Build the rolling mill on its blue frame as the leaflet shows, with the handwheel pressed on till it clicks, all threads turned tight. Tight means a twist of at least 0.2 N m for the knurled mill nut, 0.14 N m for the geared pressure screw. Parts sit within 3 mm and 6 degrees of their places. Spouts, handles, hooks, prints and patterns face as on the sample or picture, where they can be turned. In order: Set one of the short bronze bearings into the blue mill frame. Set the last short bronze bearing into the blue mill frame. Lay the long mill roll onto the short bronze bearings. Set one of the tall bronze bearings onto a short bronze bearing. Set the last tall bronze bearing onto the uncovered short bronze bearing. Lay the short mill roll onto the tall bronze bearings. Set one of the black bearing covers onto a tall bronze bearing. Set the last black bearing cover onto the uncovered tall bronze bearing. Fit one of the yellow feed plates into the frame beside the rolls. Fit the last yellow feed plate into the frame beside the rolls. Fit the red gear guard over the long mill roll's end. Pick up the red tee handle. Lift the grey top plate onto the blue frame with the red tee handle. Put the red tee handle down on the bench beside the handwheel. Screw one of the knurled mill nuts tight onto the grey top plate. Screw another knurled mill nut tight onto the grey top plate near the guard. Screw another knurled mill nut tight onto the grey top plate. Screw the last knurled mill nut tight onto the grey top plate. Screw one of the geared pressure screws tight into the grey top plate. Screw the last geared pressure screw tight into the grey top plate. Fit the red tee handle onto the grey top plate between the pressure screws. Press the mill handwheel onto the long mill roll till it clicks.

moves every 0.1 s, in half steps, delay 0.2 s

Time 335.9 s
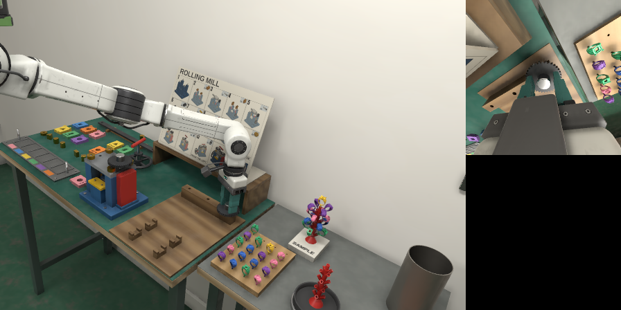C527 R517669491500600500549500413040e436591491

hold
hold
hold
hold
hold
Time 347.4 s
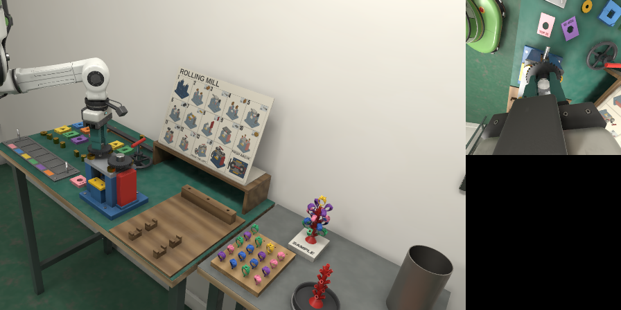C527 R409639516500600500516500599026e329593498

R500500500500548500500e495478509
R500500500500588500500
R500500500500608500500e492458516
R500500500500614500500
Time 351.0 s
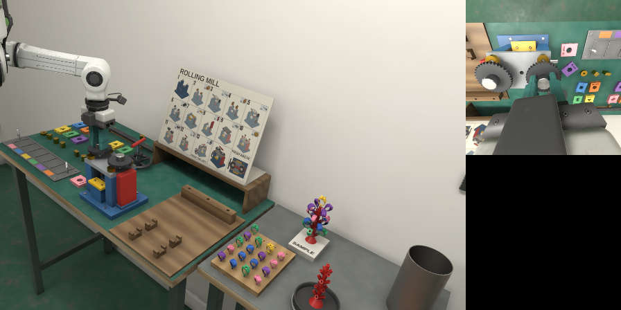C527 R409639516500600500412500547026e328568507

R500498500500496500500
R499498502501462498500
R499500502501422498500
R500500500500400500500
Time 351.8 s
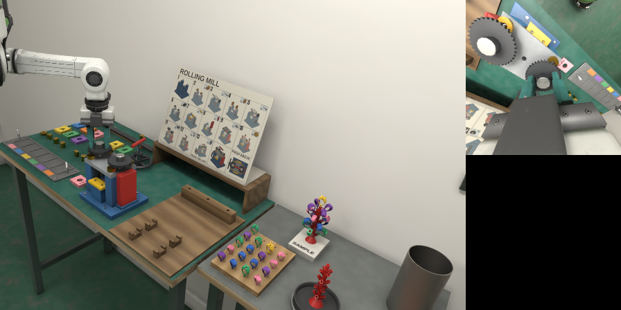C527 R409639516501600500407501463036e327575505

R500500500500394500500
R500500500500394500500
R500500500500394500500
R500500500500394500500
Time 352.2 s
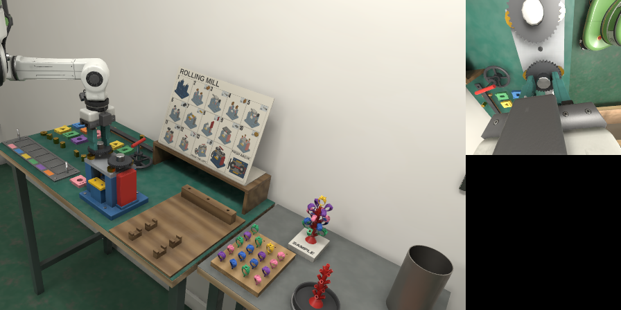C527 R409639516500600500452501412036e327581503

R500500500500394500500e507534488
R501498498500394500500e502510497
R498498499500394500500e501502498
R500500500500394500500e499496502
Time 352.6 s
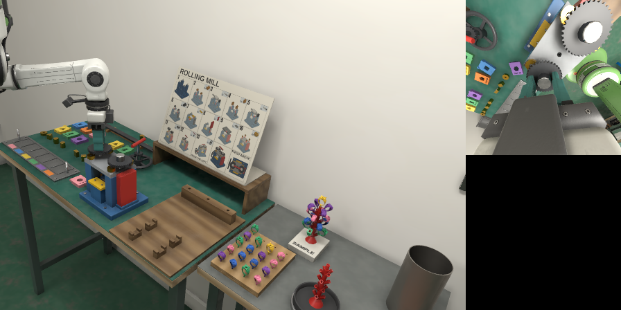C527 R409639516500600501537500407036e328589500

R500500500498394499500e500502500
R500500500498394499500e501506498
R500500500500394500500e500502500
R500498500500394500500e500500500
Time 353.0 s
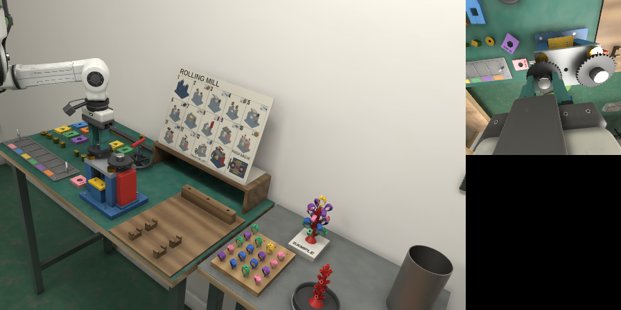C527 R409639516500600500588500452036e328589500

R501498498500394500500e497498501
R501500498500394500500e500500500
R500500500500394500500e500500500
R500500500500394500500e498502499
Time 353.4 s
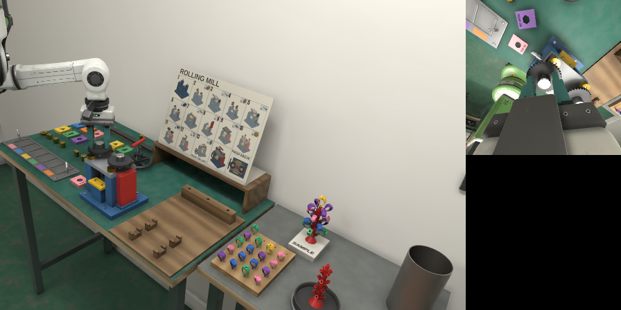C527 R409639516500600500596500528036e328589500

R500500500501398498500e497496501
R500500500501430498500
R498498499500470500500
hold
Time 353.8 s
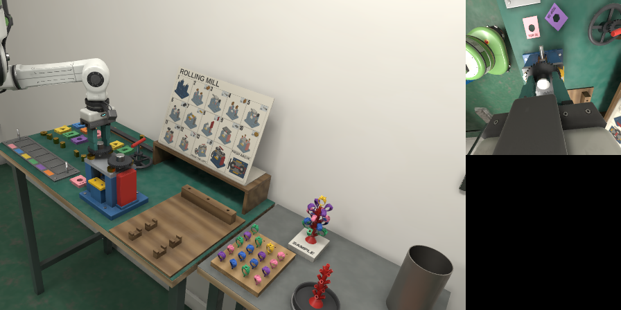C527 R409639516500600501548499588036e328589500

R501500498500500500464
hold
hold
R500498500
hold
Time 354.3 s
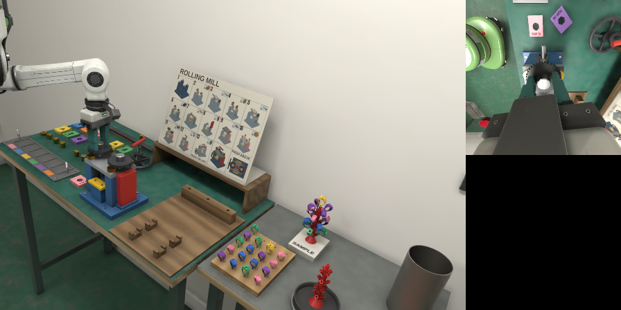C527 R409639516500600501546499589036e328590500

hold
R500500500500504500500
R500500500500538500500e498480508
R500500500500582500500
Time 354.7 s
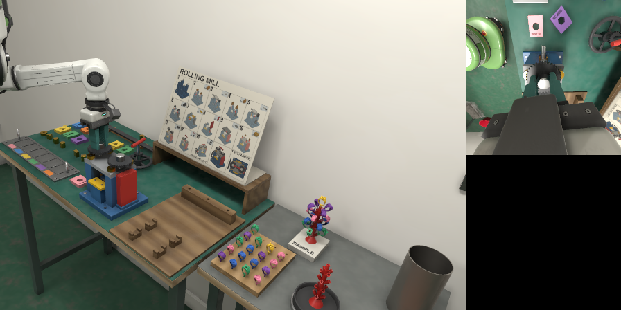C527 R409639516500600500546500589026e328590500

R500500500500606500500
R500500500500612500500e496460514
R500500500500614500500
R498500499500614500500e501458514
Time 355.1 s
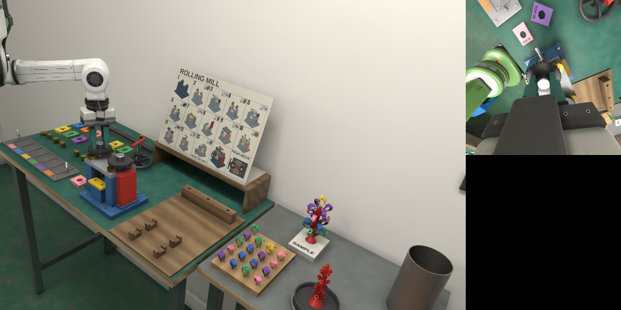C527 R409639516500600500588499547026e327584502

R498500499502612501500
R498500499502612501500
R498500499502614501500e503464511
R498500499501614503500
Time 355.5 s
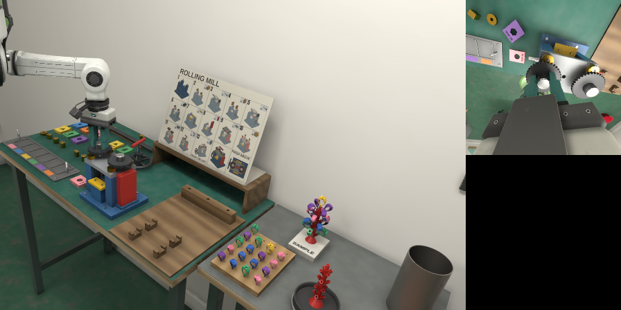C527 R409639516501600500594499466026e327576505

R497500501501612503500
R497500501501612503500
R497500501502614501500e501490503
R497500501502614501500e500498500
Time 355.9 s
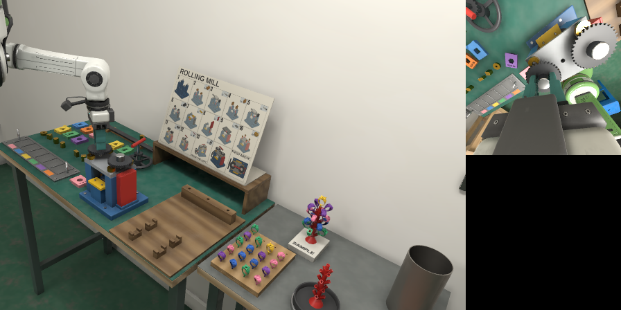C527 R409639516501600500538499407026e327569507

R497500501502612501500
R496500502502612501500e498502499
R496500502502614501500e497506498
R496500502503614499500
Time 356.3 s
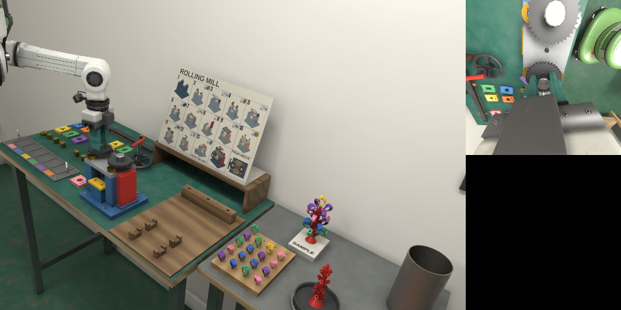C527 R409639516501600499456499410026e328567507

R496500502503612499500e497498498
R498500503503612499500e499506497
R498500503503612499500
R498500503503610499510e495504497
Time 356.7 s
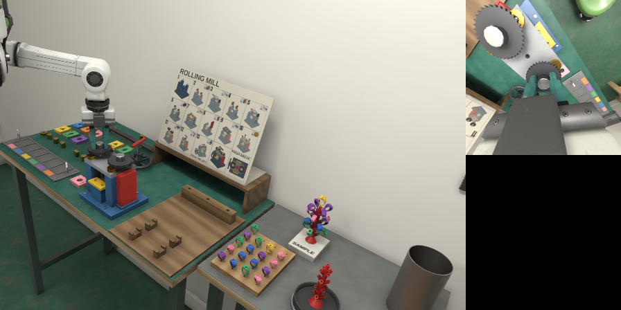C527 R409639516500600499404500472026e328567507

R498500503503576499500e497518493
R498500503503532499500
hold
hold
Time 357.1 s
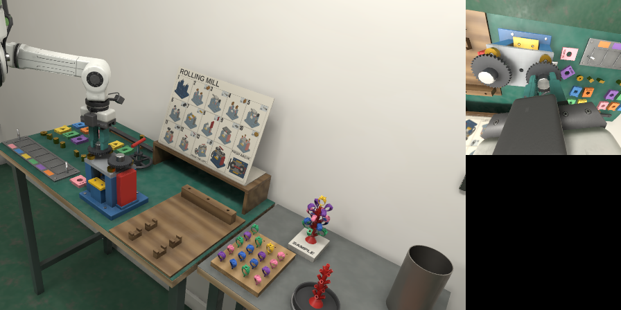C527 R409639516500600500407500537029e328569507

hold
R501498498501496498500
R500498500500464500500
R500500500500424500500
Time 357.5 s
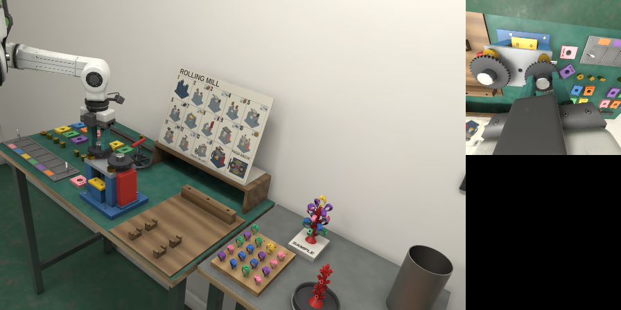C527 R409639516500600500407500536036e327569507

R500500500500400500500
R500500500500394500500
R500500500500394500500
R500500500500394500500
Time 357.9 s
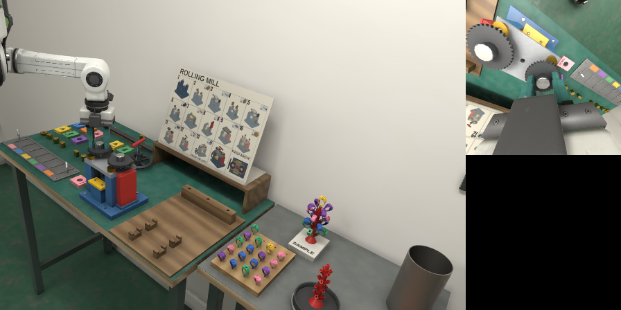C527 R409639516500600500402500481036e327573505

R501498498500394500500e501530491
R500500500500394500500
R500500500500394500500
R500500500500394500500
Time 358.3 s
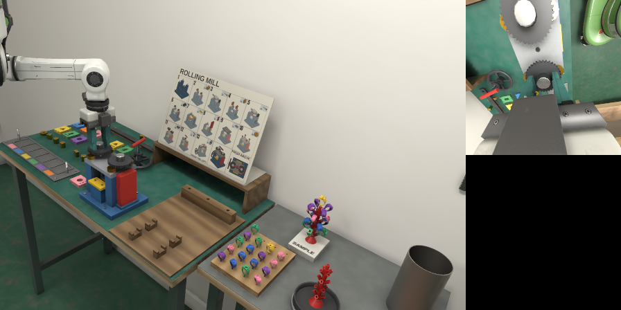C527 R409639516500600500444500417036e327581503

R500500500500394500500
R500500500500394500500e503512495
R500500500500394500500e500500500
R500498500500394500500e501504498
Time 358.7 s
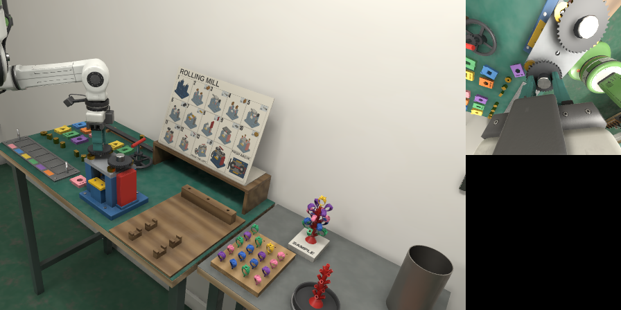C527 R409639516500600500519500402036e328589500

R501500498500394500500e501504498
R501498498500394500500e502500501
R500500500500394500500e499498502
R500500500500394500500e497500501
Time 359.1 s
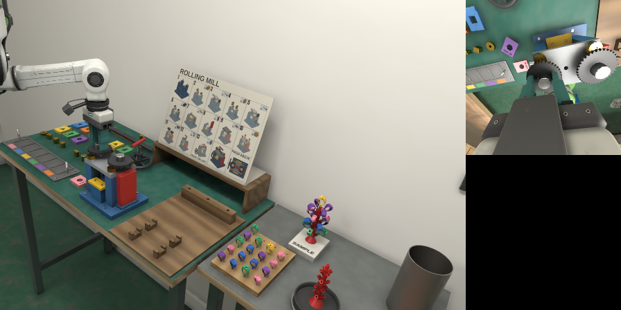C527 R409639516500600500583500444036e328590500

R500498500500394500500e497496501
R500498500500394500500e498500499
R500500500501394498500e498498499
R501500498501394498500e498502499
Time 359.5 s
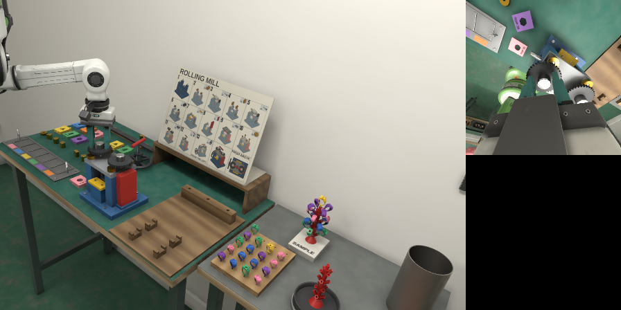C527 R409639516500600500598500519036e328589500

R498498499498394499500e499496502
R500500500498398499500
R500500500500430500500
R501500498500470500500
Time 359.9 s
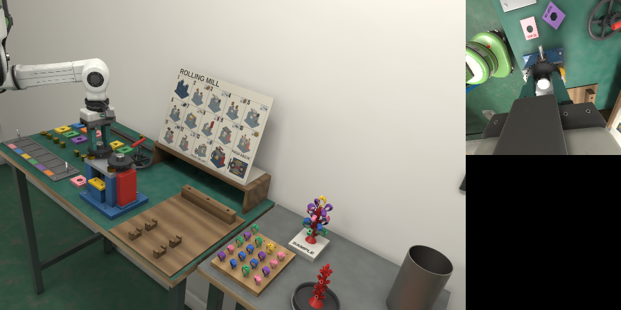C527 R409639516500600500548500588036e328590499

hold
R500500500500500500464
hold
hold
hold
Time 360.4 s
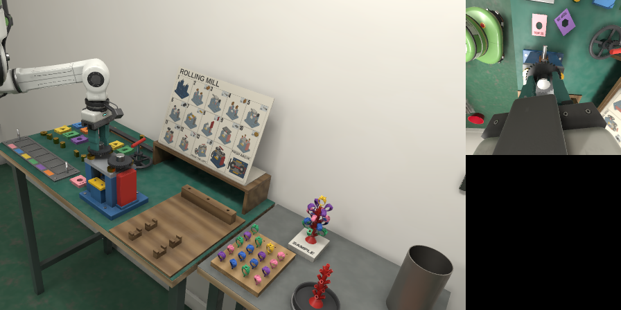C527 R409639516500600500536500593036e329592499

hold
hold
hold
hold
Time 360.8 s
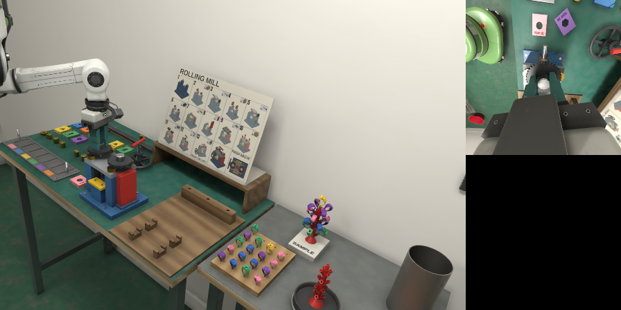C527 R409639516500600500536500593026e329592499

R500500500500546500500e494476510
R500500500500592500500
R500500500500610500500
R500500500500612500500e493458515
R500500500502612501500
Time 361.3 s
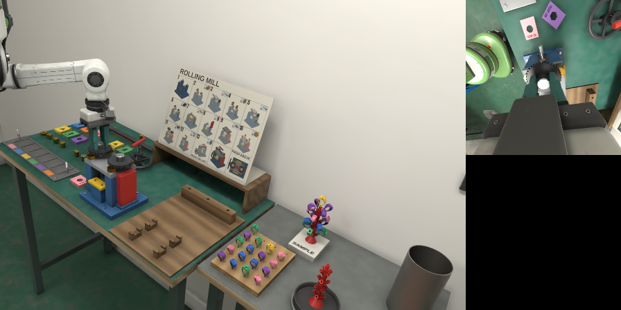C527 R409639516500600500572500570026e328588500

R500500500502610501500e496458514
R498500499500610500500
R498500499500612500500
R498500499500612500500e498464511
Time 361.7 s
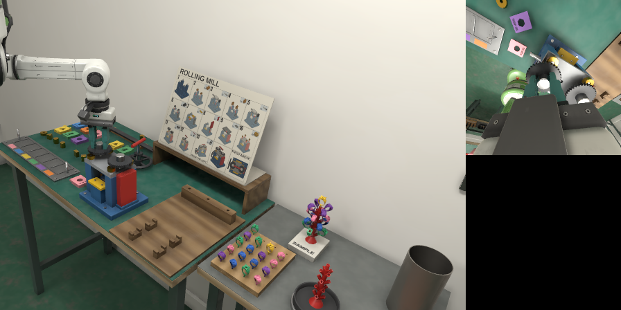C527 R409639516500600500600500495026e327579504

R498500499500612500500
R497500501500612500500
R497500501500610500500e502468508
R497500501500610500500
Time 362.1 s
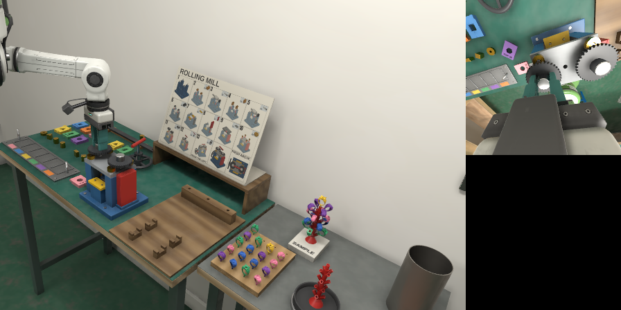C527 R409640516500600500555500417026e328571506

R497500501502610501500e499490502
R497500501502612501500e497504498
R497500501502612501500
R496500502502610501500e498500499
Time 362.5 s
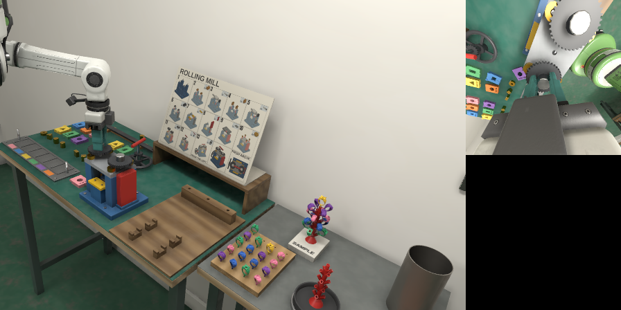C527 R409640516500600500477500403026e328568507

R496500502502610501500e499508497
R496500502502612501500
R496500502502606501500e500498500
R498500503502578501500e496514495
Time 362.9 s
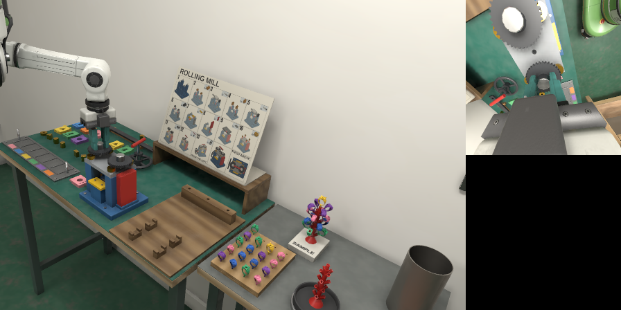C527 R409640516500600500418500442026e328568507

R498500503502550501500
R498500503503536499500
R498500503503532499500
R498500503502532501500
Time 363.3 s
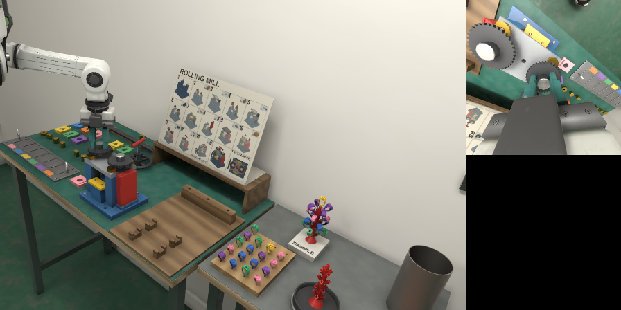C527 R409640516500600500400500491026e328569507

R498500503500530500500
R498500503500522500500
R498500503503516499500
R500500500500500500500
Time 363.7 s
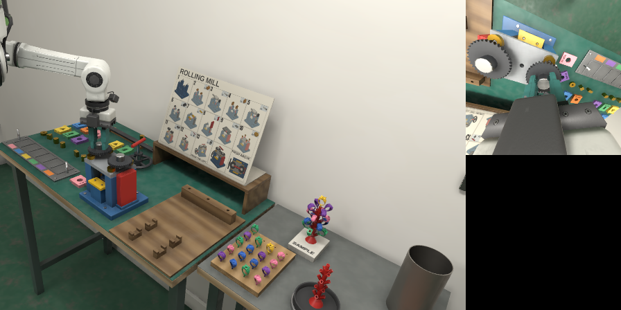C527 R409640516500600499401500513026e328567507

hold
hold
hold
hold
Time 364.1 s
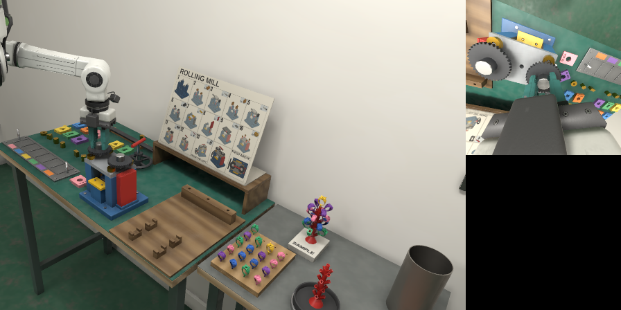C527 R409640516500600499401500515026e328567507

R500500500500512500500
R500500500500526500510
R500500500500522500500
R500500500500510500500
hold
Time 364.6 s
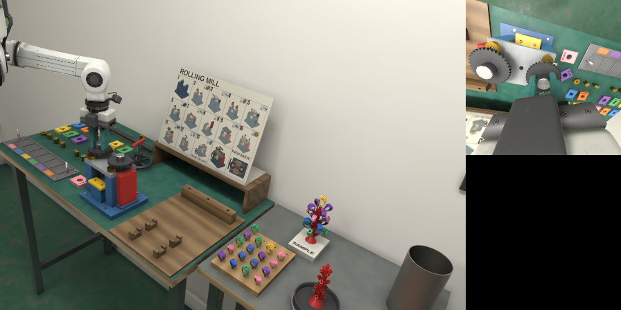C527 R409640516500600499403500525026e328567508

hold
hold
R500496500
R500480500e495504497
R502464504e498510496
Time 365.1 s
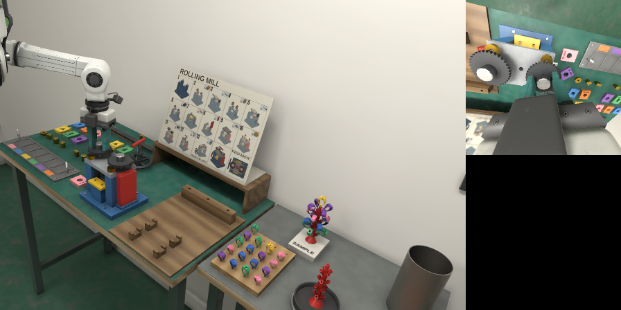C527 R409640516500600499404500528036e328566508

R511462525e507504504
R519472554500502500500
R527492582500506500500
R534508598500506500491
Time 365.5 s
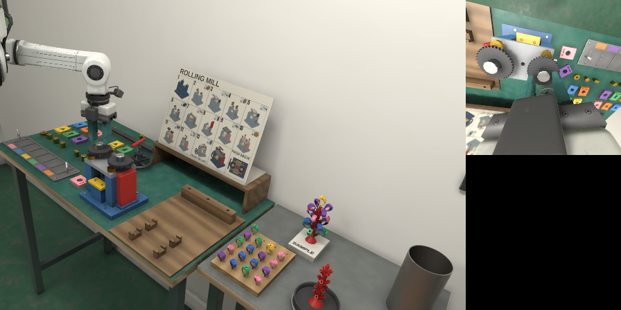C527 R410634518500600500404500528036e328567508

R537518604500506500500
R538524607502506501500e567508529
R536530606502506501500e568504527
R537536604503506499500
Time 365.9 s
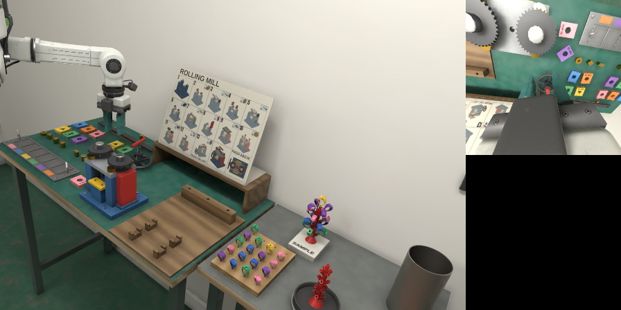C527 R418635540500600499405500532028e342568515

R536542599503506499500
R532546590
R521546562503504499500
R511542532
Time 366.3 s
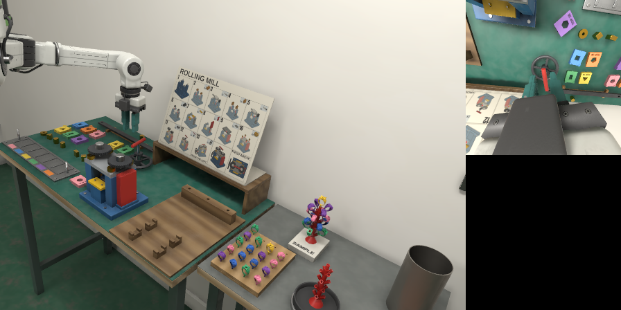C527 R425642560500600499407500536027e355570518

R504526512
hold
hold
hold
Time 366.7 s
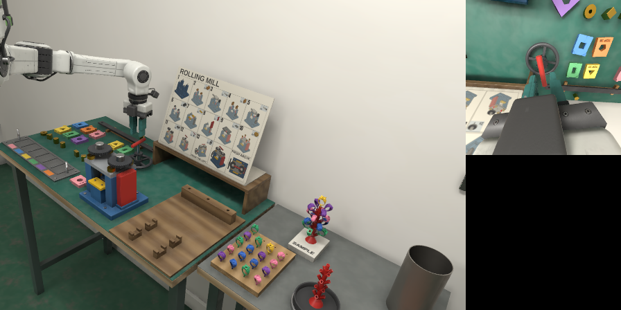C527 R428650569500600500407500537027e364575519

hold
R503520499500502500500
R504542498500504500500
R505548496
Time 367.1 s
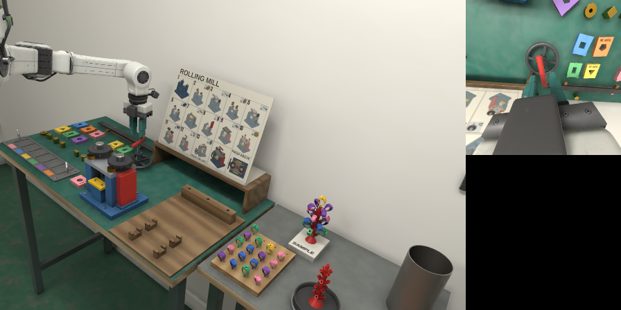C527 R428650569500600500407500537027e363575519

R501540498
R500524500
hold
hold
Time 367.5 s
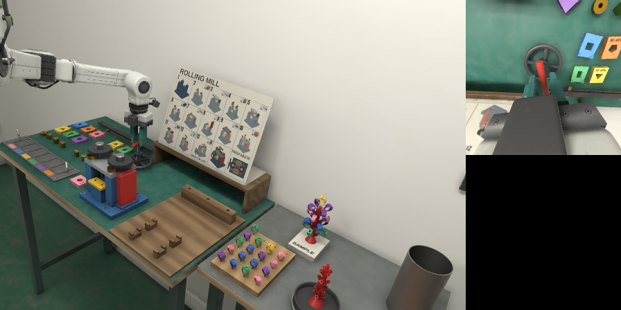C527 R428660568500600500408500539027e366580518

R500498500500500500473
hold
hold
hold
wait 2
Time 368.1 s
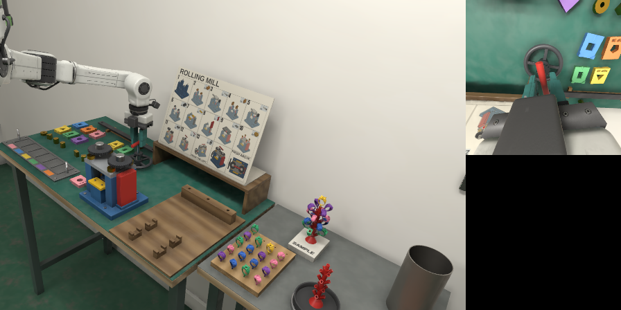C527 R428660568500600500408500539022e366580518

hold
hold
R500480500
R499460497500498500500
R498442485498488499500
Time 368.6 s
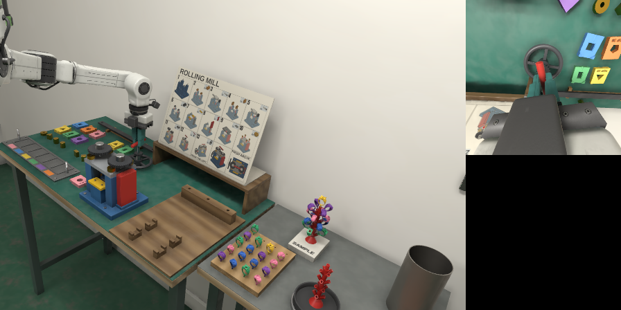C527 R428660568500600500408500539012e366580518

R495436469497474498500
R491428445496458495500
R487424424496448495500e432472492
R485426413493442496500e435474488
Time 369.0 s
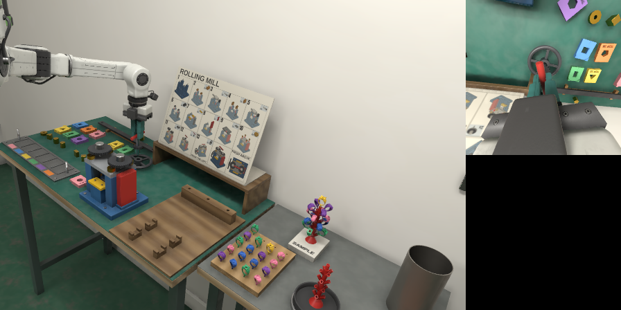C527 R428650565501600499405501530012e361576519

R484428411492442498500e441480485
R484432406490442497500e445486483
R485436405490442497500e448486482
R485440402489442498500
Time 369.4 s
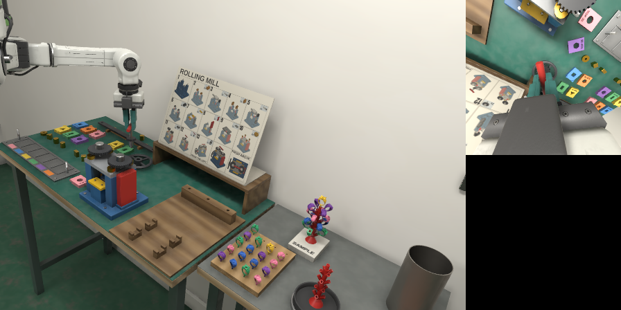C527 R425634548505600497401505490012e347571516

R483442401489442498500
R482452395489442498500
R482466398488444500500
R489498418488452500500
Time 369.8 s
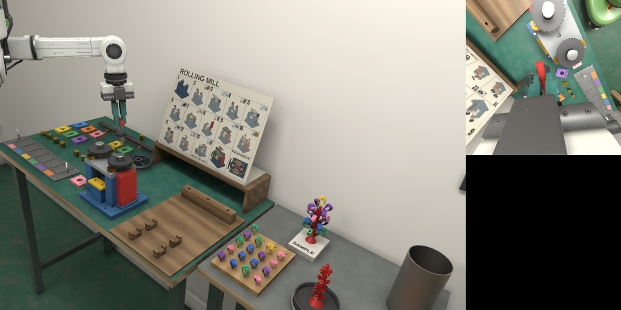C527 R421621527509599494414505449012e336569512

R493528446491464499500e483526482
R496540472496480500500
R499534490
R501520498
